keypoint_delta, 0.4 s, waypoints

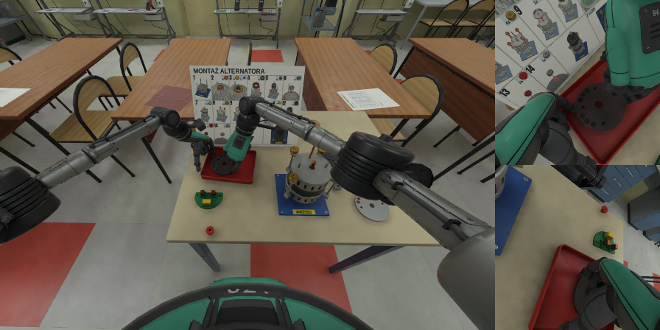R -25 511 434, -4 93 37, -45 32 -84, 59, tips 14 -3 125, 15 98 126, 6 44 75, -10 40 66, -21 39 60. L -153 512 429, 11 92 -37, -41 -30 -86, 58, tips 15 3 125, 15 -97 126, 7 -43 74, -10 -40 66, -22 -39 60. Base. Head 0 48. Camera 1365, 0 78 63, 100 0 0

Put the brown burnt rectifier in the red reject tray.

R501499497499500499501497507t500500500i496494500m500500500r500500500l500500500 L500502501501500503499498494t501501500i505506501m500500500r500500500l500500500 B500500500
